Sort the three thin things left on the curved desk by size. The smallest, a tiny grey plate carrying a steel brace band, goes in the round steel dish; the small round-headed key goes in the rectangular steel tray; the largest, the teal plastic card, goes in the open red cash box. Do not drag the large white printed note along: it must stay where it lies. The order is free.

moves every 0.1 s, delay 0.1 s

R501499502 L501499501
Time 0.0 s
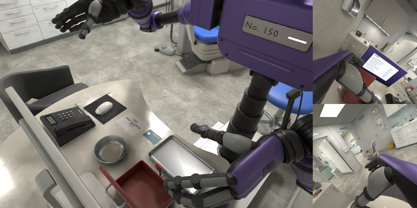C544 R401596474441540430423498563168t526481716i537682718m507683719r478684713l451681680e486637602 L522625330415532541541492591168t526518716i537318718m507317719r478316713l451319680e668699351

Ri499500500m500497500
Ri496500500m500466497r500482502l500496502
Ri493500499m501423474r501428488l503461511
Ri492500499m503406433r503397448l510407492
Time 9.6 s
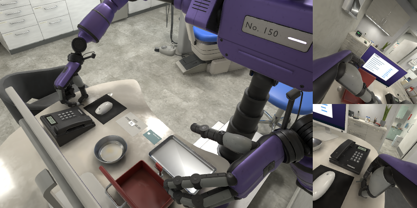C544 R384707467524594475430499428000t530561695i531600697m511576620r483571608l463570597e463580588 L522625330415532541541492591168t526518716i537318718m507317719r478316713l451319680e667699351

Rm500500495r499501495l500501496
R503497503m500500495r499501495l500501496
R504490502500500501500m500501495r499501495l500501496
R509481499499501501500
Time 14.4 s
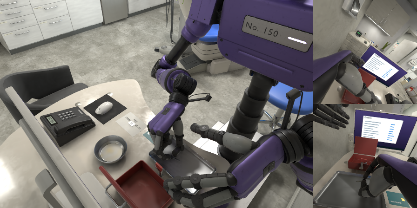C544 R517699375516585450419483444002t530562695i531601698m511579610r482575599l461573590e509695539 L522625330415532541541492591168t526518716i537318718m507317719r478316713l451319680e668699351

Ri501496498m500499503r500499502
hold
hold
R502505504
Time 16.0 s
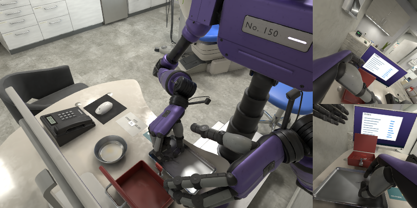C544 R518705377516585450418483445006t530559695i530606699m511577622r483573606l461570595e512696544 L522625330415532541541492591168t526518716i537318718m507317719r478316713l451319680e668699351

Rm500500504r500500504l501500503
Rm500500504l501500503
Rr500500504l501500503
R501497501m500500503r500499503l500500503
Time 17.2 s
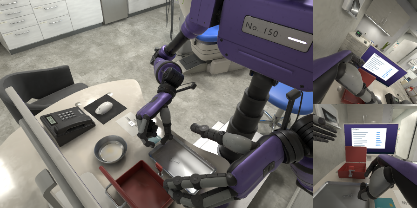C544 R500690385513573433418470451017t529552695i530613698m511576630r483570616l463568604e507688564 L522625330415532542541492591168t526518716i537318718m507317719r478316713l451319680e668699351

R465509540494504504500e510479548
R469510542498504504500e507478541
R473509544504502504500e501477532
R476507543510499502500e495477524
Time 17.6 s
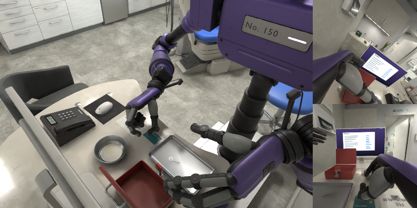C544 R485693402507569428419462455017t529551695i529613698m511576630r483570616l463568604e510676590 L522625330415532542541492591168t526518716i537318718m507317719r478316713l451319680e668699351

R480506537514497499500e478471514
R484505531516495497500e464465505
R486504527517494495500e459464498
R487503526517493494500e460466494
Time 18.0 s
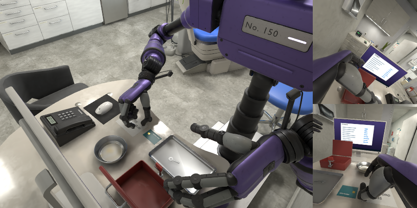C544 R477696416512580441422471445017t529552695i529613698m511576630r483570616l463568604e504660602 L522625330415532541541492591168t526518716i537318718m507317719r478316713l451319680e668699351

R488504527516492494500e460459495
R488506528514492494500
R487508525510495495500
R489510519506497497500
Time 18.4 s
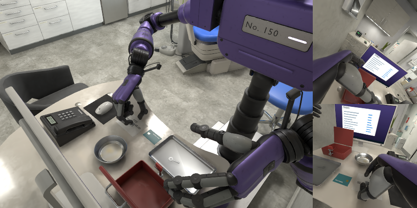C544 R472700429528589465428495431017t529552695i529613698m511576630r483570616l463568604e488640603 L522625330415532541541492591168t526518716i537318718m507317719r478316713l451319680e668699351

R494507512
hold
hold
R501500502
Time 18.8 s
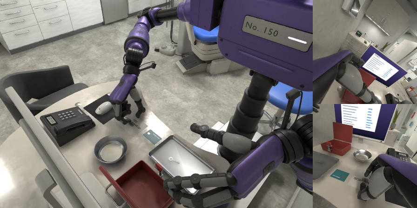C544 R470702433530590468429499429017t529552695i529613698m511576630r483570616l463568604e485631605 L522625330415532541541492591168t526518716i537318718m507317719r478316713l451319680e668699351

hold
hold
R501499502500500500500
R501500503
R500500503
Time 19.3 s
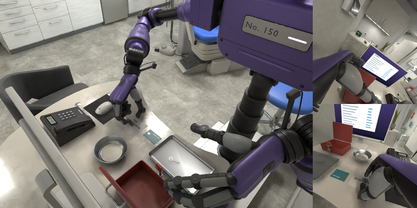C544 R470702433530590468429499430017t529552695i529613698m511576630r483570616l463568604e485632605 L522625330415532541541492591168t526518716i537318718m507317719r478316713l451319680e668699351

hold
hold
Rt500503500i500497500
R499500501t500505500i500498500
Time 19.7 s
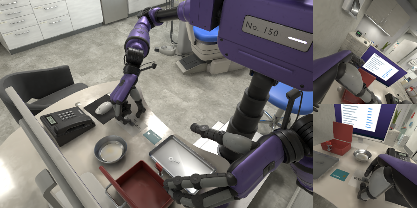C544 R470703433530590468429499429017t529552695i529613698m511576630r483570616l463568604e485632605 L522625330415532541541492591168t526518716i537318718m507317719r478316713l451319680e668699351

R498502499500499500500t500503500i500498500
R498503498500498500500
R497502498t500503499i500496498m500500496r500501496l500501497
R497501499499499500500t500505498i501494497m500499494r500500495l501501495
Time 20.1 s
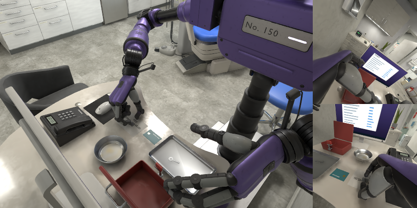C544 R469704432531590469431499428013t529555695i530612698m511576629r483570615l463568604e484633604 L522625330415532541541492591168t526518716i537318718m507317719r478316713l451319680e668699351

R497502499t500506498i501494497m500499494r500500495
R497502499500499501500t500497501i500501502m499500504r500499503l500499503
R497503499500498501500m500500504r500500504l500500503
R498503500l500500503
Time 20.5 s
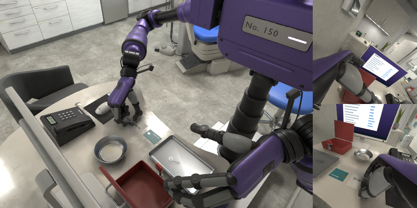C544 R468705431531590470432499426005t530560694i531606696m511575624r483570611l463569601e484634602 L522625330415532541541492591168t526518716i537318718m507317719r478316713l451319680e668699351

R500503501m500501502r500500502l500500501
R501503502499501500500
R501503502
R500505502
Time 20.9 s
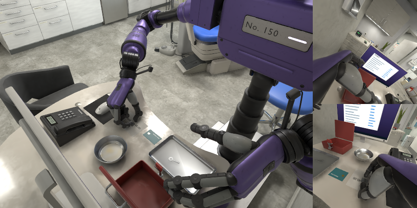C544 R468707430532590470433499426012t529555695i530609698m511576629r483570616l462568604e484635601 L522625330415532541541492591168t526518716i537318718m507317719r478316713l451319680e668699351

R501499501500500500500i499500500m500500501
hold
hold
hold
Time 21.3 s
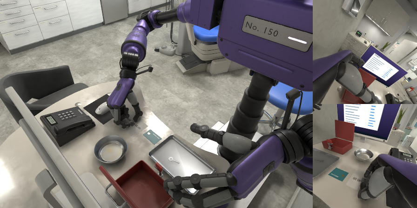C544 R468707430532590470433499426012t530555695i530610698m511576630r483570616l462568604e484635601 L522625330415532541541492591168t526518716i537318718m507317719r478316713l451319680e668699351

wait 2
R500499502t500505500i501495500
R500500503
R500500502500501500500
Rt500502500i500495500
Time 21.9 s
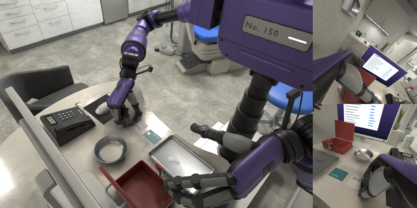C544 R468707431532590470433499426006t530559695i531606698m511576630r483570616l462568604e484635602 L522625330415532541541492591168t526518716i537318718m507317719r478316713l451319680e668699351

Ri500495500
Rt499501500i500495500
Rt500499499i500499499r500500499l501500500
Rt500502498i500497498m500500497r499501497l501500498
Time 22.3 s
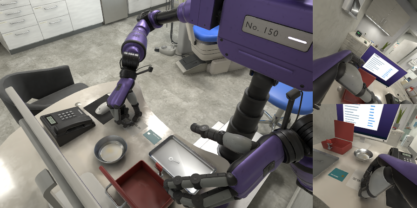C544 R468706430532590470433499426003t529559696i531602698m511576630r483570616l462568604e484635602 L522625330415532541541492591168t526518716i537318718m507317719r478316713l451319680e668699351

Rt501505498i501495497m500499494r500500495l501501495
Rt501506498i501495498r500500495l501501495
Rt501505499i501496499m500500494r500500495l501501496
Rt500503499i500497499m500500494r500501495l501501496
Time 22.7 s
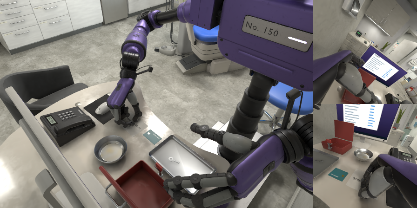C544 R468707430532590470433499426003t529559695i531602697m511575624r483570611l463569599e484635602 L522625330415532541541492591168t526518716i537318718m507317719r478316713l451319680e668699351

Rm500500494r500501495l501501496
Rm500500495r500501495l500501496
Rm500501496r499501496l500501496
R500499502
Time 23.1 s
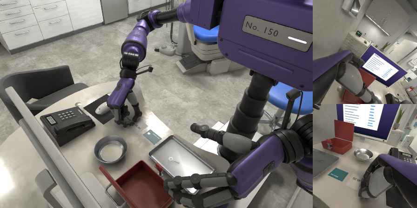C544 R468707430532590470433499426003t529559695i531602698m511575617r483571605l463571594e484635602 L522625330415532541541492591168t526518716i537318718m507317719r478316713l451319680e668699351

R500493500499500501500t501503499m500502498r499502498
R499485497498501503500
R496480491495503506500t501504499r500502498
R494479484491504508500
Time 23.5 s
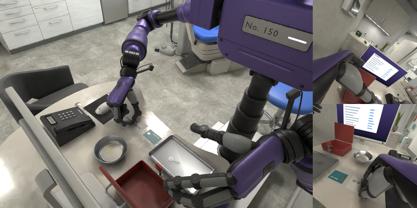C544 R467702429528590467432495427004t530559695i531602698m511577614r482572602l462571592e484635602 L522625330415532541541492591168t526518716i537318718m507317719r478316713l451319680e668699351

R492482479488505510500i501496499m500501498r500502498l500501499
R490483475487505511500t501505498m500501497r499502497l500501498
R488484469488504510500t501506498i501495498m500501497l500501498
R485483463489503509500i501494497
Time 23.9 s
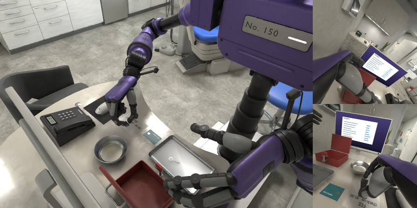C544 R461694417513586450430473434005t530560695i531602698m511579612r482575600l462572591e492649600 L522625330415532542541492591168t526518716i537318718m507317719r478316713l451319680e668699351

R482482458492502508500t501507498i501493497m500500499
R480481457496500507500m500500499r500501499
R481482460500498504500t501508498i501492497l500500499e482524442
R483484464503497502500e486525439
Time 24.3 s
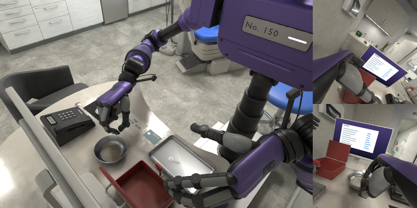C544 R454688401505583444433462437005t530560696i531602698m511579610r482575599l461573590e492665584 L522625330415532541541492591168t526518716i537318718m507317719r478316713l451319680e668699351

R485489466505497501500e486522437
R485498465506497500500e482512438
R486507469505498501500e485506448
R491514481502499502500e496506469
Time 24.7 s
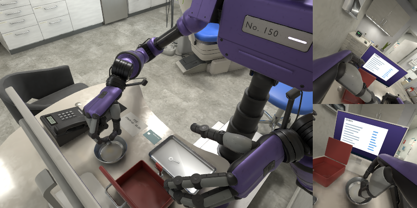C544 R446686383508589455437470428004t530560696i531602699m511579610r482575598l461573589e483670559 L522625330415532541541492591168t526518716i537318718m507317719r478316713l451319680e667699351

R498515494e505509487
R501508500
R501502501498502501500
Rt500506497i501494497r500500499
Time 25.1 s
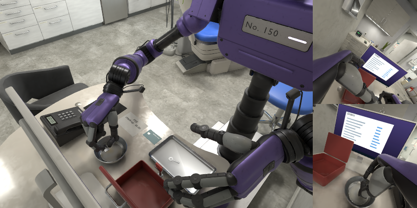C544 R444692380507590456438470428004t530560696i531602699m511579610r482575598l461573589e482671553 L522625330415532541541492591168t526518716i537318718m507317719r478316713l451319680e668699351

R501499501t500504498i501497498
Rm500500502r500500501l502500501
Rm500499503r500499502l502499502
R501499500r500499503l502499503
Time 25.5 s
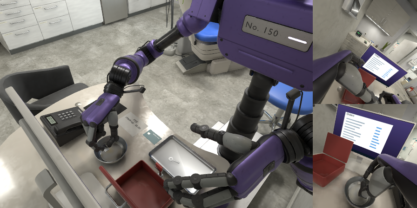C544 R444691380507590456438469428005t530560696i531602698m511579610r482575598l461573589e483672554 L522625330415532541541492591168t526518716i537318718m507317719r478316713l451319680e668699351

hold
R500499500
hold
hold
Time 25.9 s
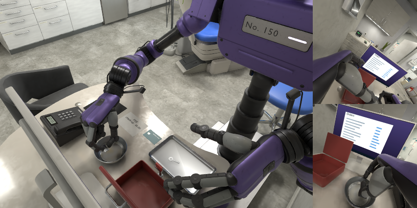C544 R444691380507590456438469428004t530560696i531602698m511578613r483574601l462572592e483672553 L522625330415532541541492591168t526518716i537318718m507317719r478316713l451319680e668699351

R499506500
R498514499
R498518499i500496498m500500501
R499516500t500505498i500495498m500501500r500500499l500501499
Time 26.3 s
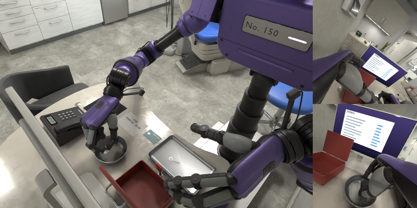C544 R443695379507590456438470428004t530560696i531602698m511578613r483574601l462572592e484673553 L522625330415532541541492591168t526518716i537318718m507317719r478316713l451319680e668699351

R501512501t501506498i501494498m500501498r499501498
R501509502t501504498i501495498
R500504501t500501499i500498499m500499500r500500501l501500500
Rt500499500i500501500m500499502l501499501
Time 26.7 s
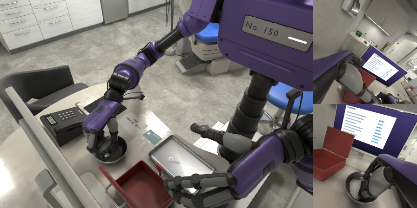C544 R443701379507589456438469428005t530560696i531602699m512579611r482575600l461573591e486675554 L522625330415532541541492591168t526518716i537318718m507317719r478316713l451319680e668699351

Rt500498500i500503500
Rt500497500i500504500
Rt500498500i499504500m500499506r500499503l500499503
Rm500499510r499501506l500500505
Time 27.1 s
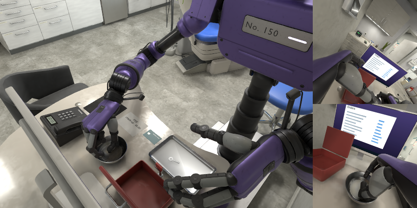C544 R443701379507589456438469428008t530557696i531605698m511578613r483574601l462571592e486675554 L522625330415532541541492591168t526518716i537318718m507317719r478316713l451319680e668699351

Rm499500511r500497510l501498505
Rt500501500m499500509l501499503
Rm500499506r500499504l501500503
Ri500499499m500500504r500500503l501500503
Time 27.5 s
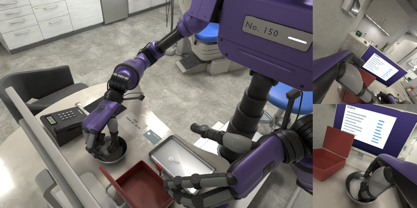C544 R443701379507590456438469428009t530557696i530608699m511576626r483571611l462570597e486675554 L522625330415532541541492591168t526518716i537318718m507317719r478316713l451319680e668699351

Rm500500503r500499503
Rr500499502l500500503
Rr500499502l500500503
hold
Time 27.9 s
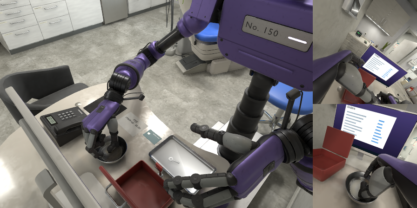C544 R443701379507590456438469428008t530558696i530607698m511575629r483571614l462570601e486675554 L522625330415532541541492591168t526518716i537318718m507317719r478316713l451319680e668699351

R501492501l501499502
R501479501
R509472506499501500500l501499501
R524475516496502499500
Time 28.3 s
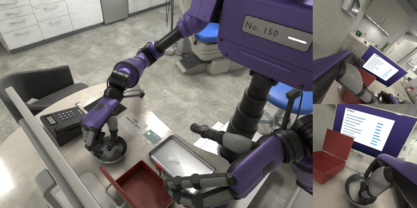C544 R443695379506589455437469429008t530558696i530607698m511575629r483571615l462569604e485674553 L522625330415532541541492591168t526518716i537318718m507317719r478316713l451319680e668699351

R536487524493503499500t499491500i499508500e517506528
R542499528490505499500t498485504i498514504m499501501e519500541
R545506528492504498500t498484506e518497541
R546509527497502495500t499489505e517499529
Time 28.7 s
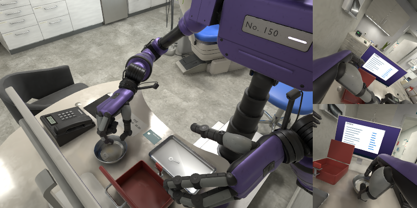C544 R458690390503583444432461438024t528547698i529618700m511576630r483571616l463568604e492675568 L522625330415532542541492591168t526518716i537318718m507317719r478316713l451319680e668699351

R546510526502500491500t499492503e510498518
R545510525506499489500t500501499m501500500e499493510
R541509523510497489500
R537508519514495489500
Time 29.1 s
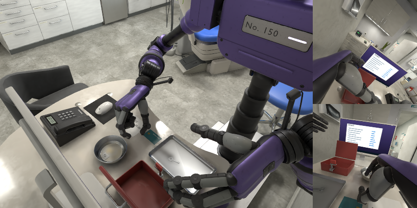C544 R478693401511582444426469440033t528540701i528621702m511576630r483570616l463568604e502675582 L522625330415532542541492591168t526518716i537318718m507317719r478316713l451319680e668699351

R533508517517494489500
R531509517517493489500
R527511514514493491500
R519513509509495494500
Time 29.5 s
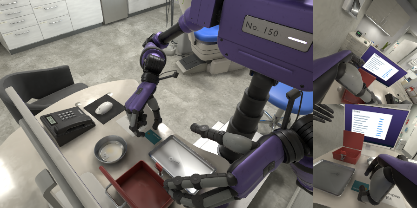C544 R493698410526589463427494432031t527542700i528621702m511576630r483570616l463568604e494669581 L522625330415532541541492591168t526518716i537318718m507317719r478316713l451319680e668699351

R511512505505497496500
hold
hold
hold
